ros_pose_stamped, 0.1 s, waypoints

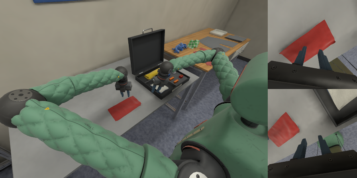R 532 -157 133, 8 20 -98, -39 -90 -21, 36. L 651 40 109, -8 -11 -99, -73 -67 14, 36. Base. Camera 144 409 772, 54 -48 -69, -64 -77 4
right_pose: {position: {x: 0.5316, y: -0.1567, z: 0.1330}, orientation: {x: -0.974, y: 0.202, z: -0.019, w: 0.105}}
right_gripper: {position: 0.0359}
left_pose: {position: {x: 0.6510, y: 0.0402, z: 0.1095}, orientation: {x: 0.914, y: -0.400, z: -0.017, w: 0.067}}
left_gripper: {position: 0.0359}
base: {forward: 0.0000, left: 0.0000, turn_left: 0.000}

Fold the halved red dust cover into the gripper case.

right_pose: {position: {x: 0.5339, y: -0.1343, z: 0.1309}, orientation: {x: -0.975, y: 0.196, z: -0.022, w: 0.103}}
left_pose: {position: {x: 0.6660, y: 0.0531, z: 0.1120}, orientation: {x: 0.944, y: -0.324, z: -0.033, w: 0.062}}
left_gripper: {position: 0.0374}
base: {forward: 0.0001, left: -0.0005, turn_left: 0.000}
